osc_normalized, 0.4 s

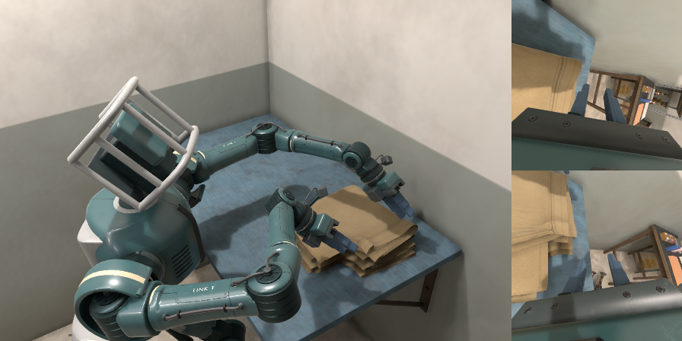R 518 57 143, 79 -6 -61, 47 -59 66, 40. L 690 204 139, 65 -34 -68, 41 -60 68, 28. Base. Camera 395 -745 917, -10 83 -56, 100 8 -5

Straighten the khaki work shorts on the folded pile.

[0.026, -0.123, -0.025, 0.228, 0.049, 0.193, 0.09, 0.020, 0.027, -0.020, 0.119, 0.075, 0.010, 0.55, 0.000, 0.000, 0.000]
